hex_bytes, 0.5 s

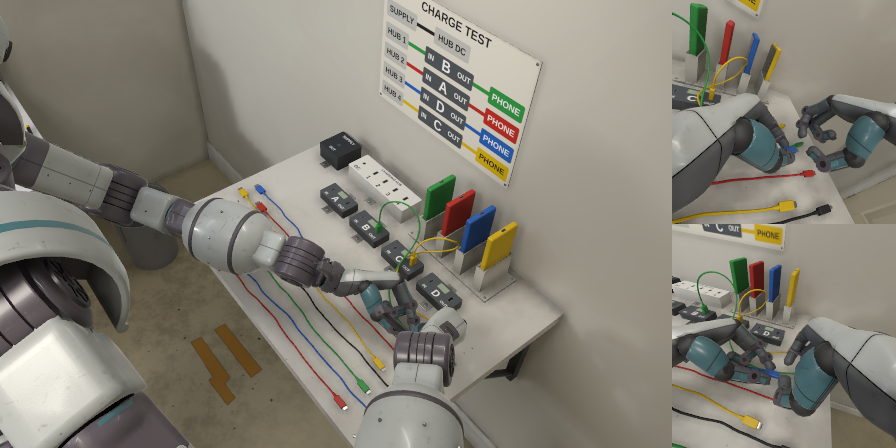R 162 1022 652, -24 92 32, 80 0 60, 10, tips 24 37 133, 26 80 135, 9 55 92. L 136 1034 685, 50 53 -69, -81 -1 -59, 0, tips 26 -45 153, 24 -72 155, 9 -54 83. Base. Camera 1882, 0 73 69, 100 0 0

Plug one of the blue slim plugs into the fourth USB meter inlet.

71480169A80D93F803E9E800800800800800800800800800800800800800800800FFF800800800800800800800800800800800800
